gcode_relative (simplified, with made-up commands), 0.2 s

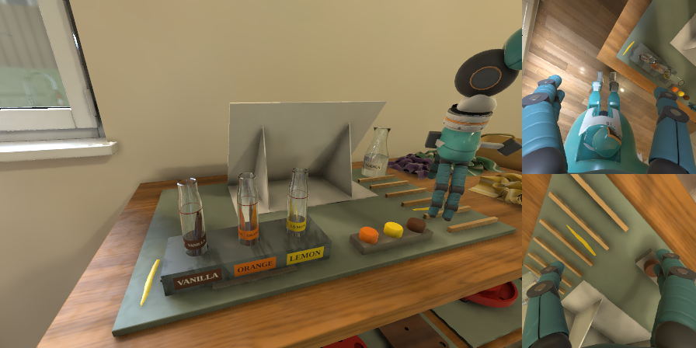R 186 -637 95, 6 -20 -98, -26 94 -21, 126, tips 0 -75 145, 12 74 147, -12 74 146. L 439 -22 428, 1 0 -100, 0 -100 0, 126, tips 0 75 145, 12 -74 147, -12 -74 147. Base. Head -46 21. Camera 173 -67 296, 65 -67 -36, -72 -70 0

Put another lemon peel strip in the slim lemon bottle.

T1 G91 G1 X-6.2 Y-3.7 Z-4.6 A4.2 B1.8 C5.6 S126.1
